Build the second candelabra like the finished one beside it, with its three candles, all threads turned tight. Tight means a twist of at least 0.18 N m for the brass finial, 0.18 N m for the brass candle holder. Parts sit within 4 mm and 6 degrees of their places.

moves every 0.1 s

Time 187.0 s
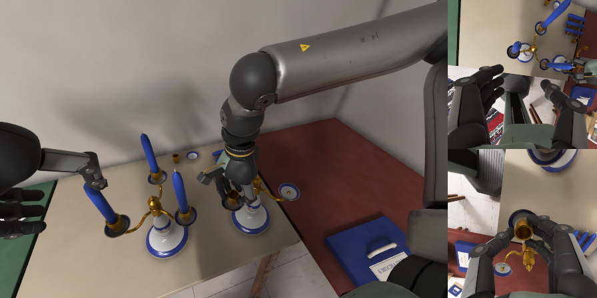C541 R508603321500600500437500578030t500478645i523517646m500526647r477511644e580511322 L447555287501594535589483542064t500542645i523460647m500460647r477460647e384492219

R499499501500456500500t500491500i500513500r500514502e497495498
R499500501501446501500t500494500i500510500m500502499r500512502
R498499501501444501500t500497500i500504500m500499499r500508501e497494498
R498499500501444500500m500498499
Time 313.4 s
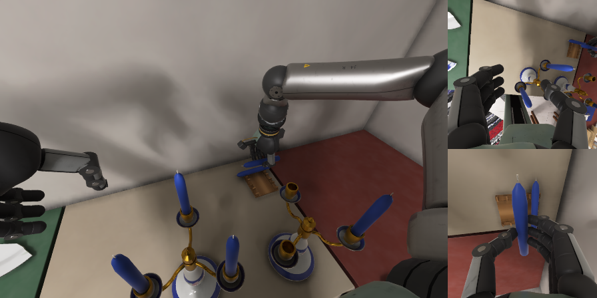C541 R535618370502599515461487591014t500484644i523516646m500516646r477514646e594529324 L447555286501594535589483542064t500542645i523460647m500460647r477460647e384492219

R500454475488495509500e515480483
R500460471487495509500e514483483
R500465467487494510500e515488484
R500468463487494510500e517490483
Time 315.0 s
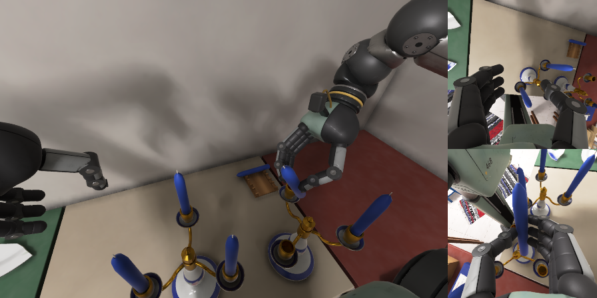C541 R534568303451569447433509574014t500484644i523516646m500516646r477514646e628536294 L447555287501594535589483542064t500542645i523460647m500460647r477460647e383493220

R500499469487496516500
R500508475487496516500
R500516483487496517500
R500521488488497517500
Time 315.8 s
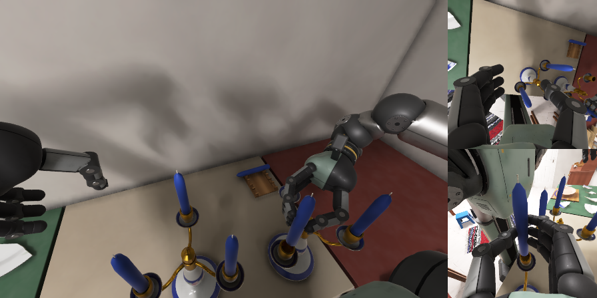C541 R534578290437525426424501565014t500484644i523516646m500516646r477514646e635559283 L447555287501594535589483542064t500542645i523460647m500460647r477460647e383492220

R499506498498500503500
R500503499
R500501499500500501500
hold
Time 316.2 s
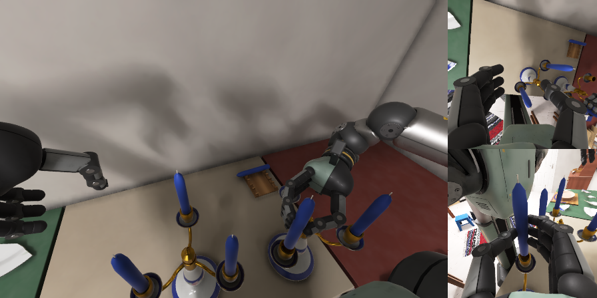C541 R534579290437521426424500565014t500484644i523516646m500516646r477514646e635560283 L447555287501594535589483542064t500542645i523460647m500460647r477460647e383492220

Rt500527486i500484493
hold
hold
R500502499
R502504500
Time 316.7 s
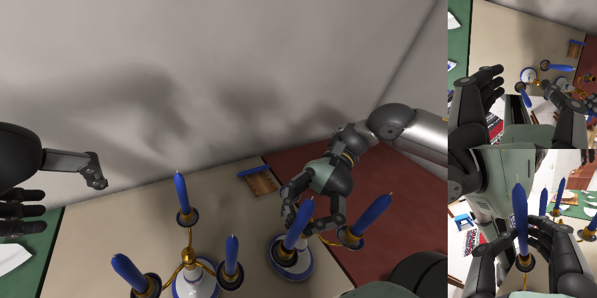C541 R534580290437521426424500565014t500484644i523515646m500516646r477514646e635560283 L447555287501594535589483542064t500542645i523460647m500460647r477460647e383492220

R502504501500500501500
R501503500
hold
R500499499
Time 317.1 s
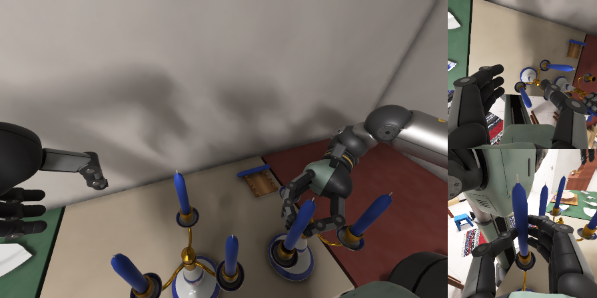C541 R535581291436520426424499565014t500484644i523515646m500516646r477514646e635560283 L447555287501594535589483542064t500542645i523460647m500460647r477460647e383492220

hold
hold
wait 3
R499500498
R499502498
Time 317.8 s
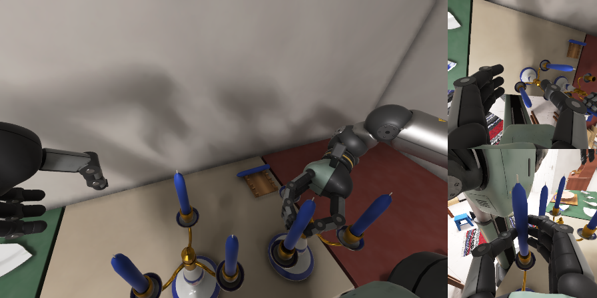C541 R535582291436520426424499565014t500484644i523515646m500516646r477514646e635560283 L447555287501594535589483542064t500542645i523460647m500460647r477460647e383492220

R499504499
R500504499
R500503499
R499503498
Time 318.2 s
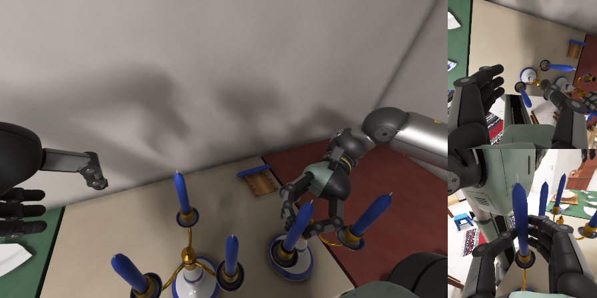C541 R535583291436520426424499565014t500484644i523515646m500516646r477514646e635559283 L447555287501594535589483542064t500542645i523460647m500460647r477460647e383492220

R499502498
hold
R500500499
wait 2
R500504499
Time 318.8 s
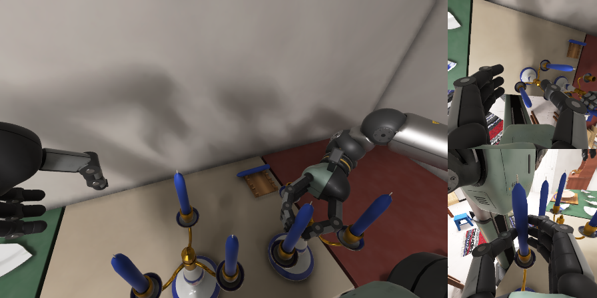C541 R535584291436520426424499565014t500484644i523515646m500516646r477514646e635559284 L447555287501594535589483542064t500542645i523460647m500460647r477460647e383492220

R500509498
R499509498
R499505499
R500502499
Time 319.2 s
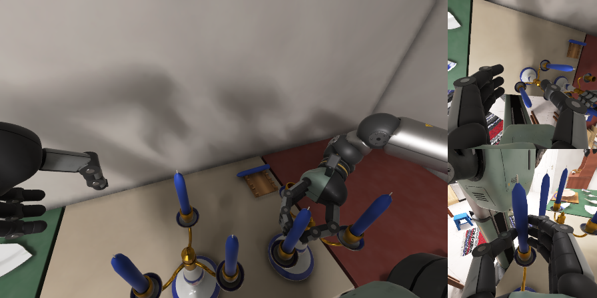C541 R535588291436520426424499565014t500484644i523515646m500516646r477514646e635559284 L447555287501594535589483542064t500542645i523460647m500460647r477460647e383492220

R500500499
hold
hold
R499499499500499500500t500514494i500492497m500491497r500492497
Rt500501500i500499500m500499500r500499500
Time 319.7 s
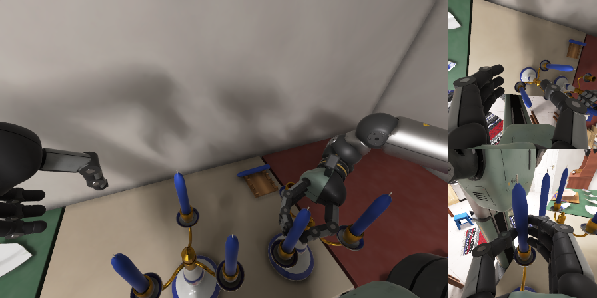C541 R534588291437520425423499564015t500483644i523516646m500516646r477515646e634558285 L447555287501594535589483542064t500542645i523460647m500460647r477460647e383492220

Rt500499500i500501500m500501500r500501500
hold
R500499498500501500500t500500499i500501500m500501500r500501500
Rm500501500r500501500
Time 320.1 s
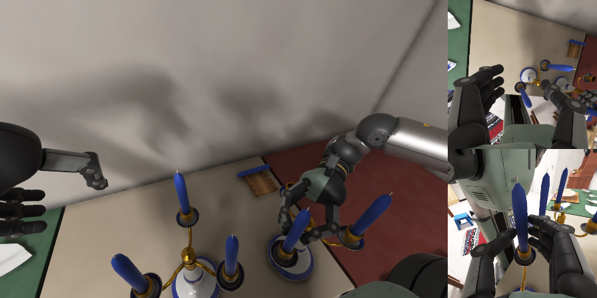C541 R535588291436520425424499565019t500481644i523518647m500518647r477516647e634558285 L447555287501594535589483542064t500542645i523460647m500460647r477460647e383492219

Rt500496500i500505500m500505500r500505500
Rt500491501i500507500m500507500r500510500
Rr500508500
R500500499501499500500t500495501i500504500
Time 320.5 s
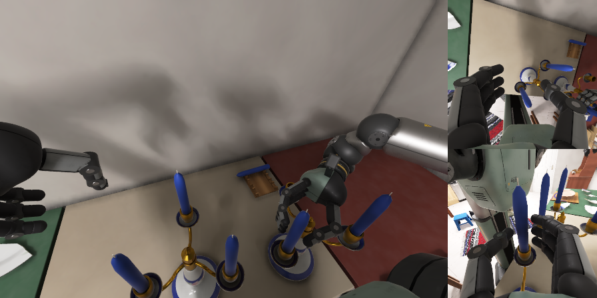C541 R535588291436520425424499565032t500474645i523524647m500524647r477524647e635558285 L447555287501594535589483542064t500542645i523460647m500460647r477460647e383492220

Rt500498500
R499499499500499500500
hold
hold
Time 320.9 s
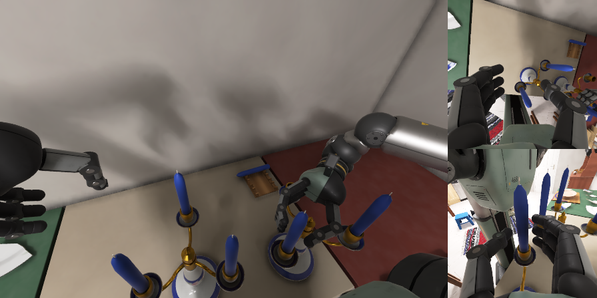C541 R535588291437520425423499564034t500474645i523525647m500525647r477525647e634557286 L447555287501594535589483542064t500542645i523460647m500460647r477460647e383492219

R507498506
R514495515501500499500t500502500i500498500m500498500r500498500
R517492521503500497500
R517491523505501496500t500507498i500496499m500496499r500496499
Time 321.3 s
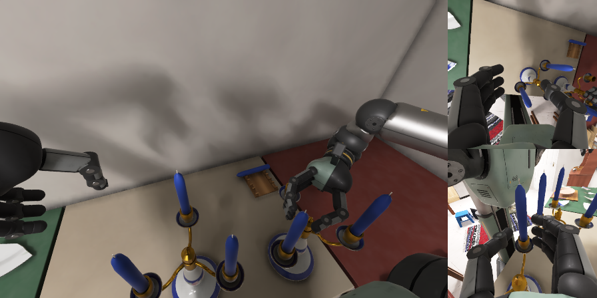C541 R540586298437524426423499564031t500475645i523523647m500523647r477524647e633555289 L447555287501594535589483542064t500542645i523460647m500460647r477460647e383492219

R512492518506501495500t500501500i500499500m500499500r500499500
R506494510506500495500r500499500
R502497506505500495500
R501498506507501494500e498489501
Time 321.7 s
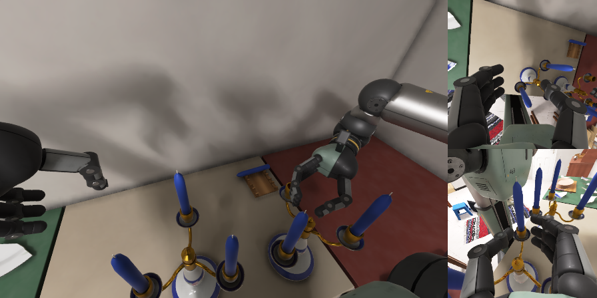C541 R543584304438534429424499565029t500476645i523522647m500522647r477523647e631551292 L447555287501594535589483542064t500542645i523460647m500460647r477460647e383492219

R501497510510502492500e499484500
R501496514514503489500e500482499
R500497514516504488500e498484498
R499498513516504488500
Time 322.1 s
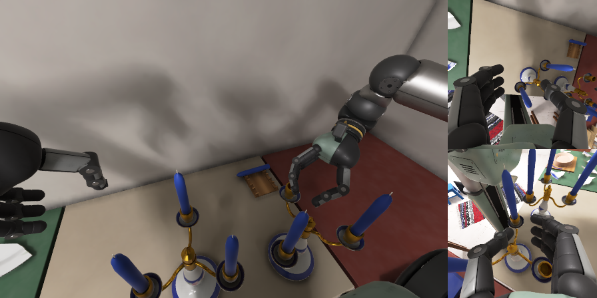C541 R544584310442557442427497569029t500476645i523523647m500523647r477522647e631545291 L447555287501594535589483542064t500542645i523460647m500460647r477460647e383493219

R499499513517504487500
R499500513517504487500
R498499513517505488500
R497500513517505489500
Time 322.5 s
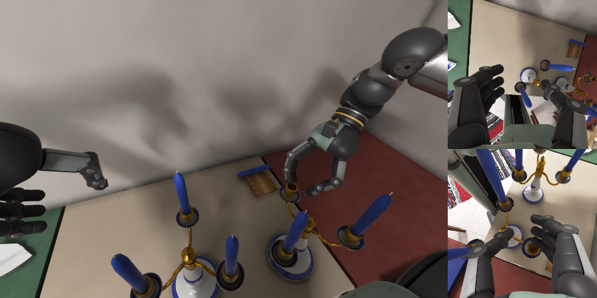C541 R544585317452579463431492572029t500476645i523523647m500523647r477522647e630540291 L447555287501594535589483542064t500542645i523460647m500460647r477460647e383492219

R496501512517505489500
R496501512517505489500e496492504
R496501513517505489500e496493506
R496503514518506489500e494490506
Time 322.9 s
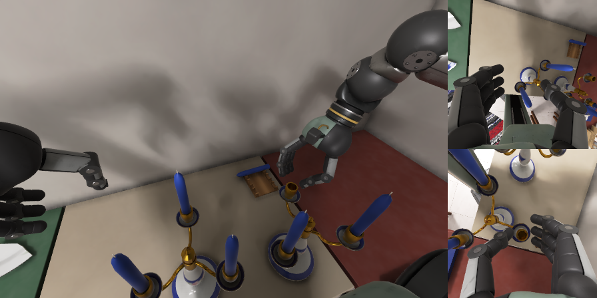C541 R543586324465593488435484574029t500476645i523523647m500523647r477522647e629536292 L447555287501594535589483542064t500542645i523460647m500460647r477460647e383492220

R495503514518506490500e493488506
R495503515517506490500
R494504517517506490500
R494505520518507490500
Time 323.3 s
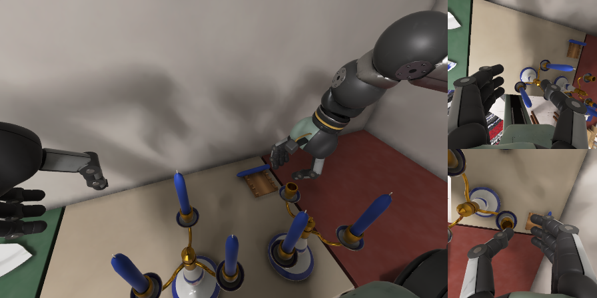C541 R541588333479596516439474575029t500476645i523523647m500523647r477522647e625529295 L447555287501594535589484542064t500542645i523460647m500460647r477460647e383492220

R493507524518507491500
R492508530516507492500
R491510540513509494500e471476521
R491512547508510495500e468480524
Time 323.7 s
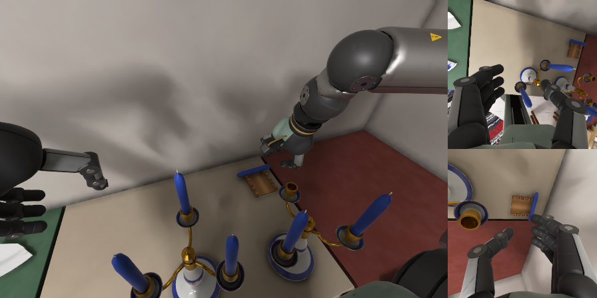C541 R538592349493592538444465575029t500476645i523523647m500523647r477522647e614519303 L447555287501594535589483542064t500542645i523460647m500460647r477460647e383492220

R491513550502509496500e465486526
R491514551497510497500e463491527
R492517550495511497500e459495529
R492523548495511497500e456500530
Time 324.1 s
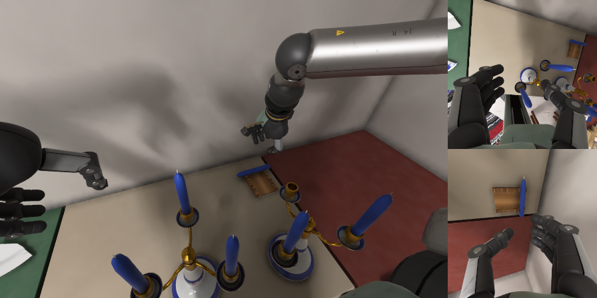C541 R534599370504594534455471585029t500476645i523523647m500523647r477522647e598514314 L447555287501594535589483542064t500542645i523460647m500460647r477460647e384492219

R493532541495509497500
R495542532496508496500
R497548522497506497500
R499549514498504498500e482532521
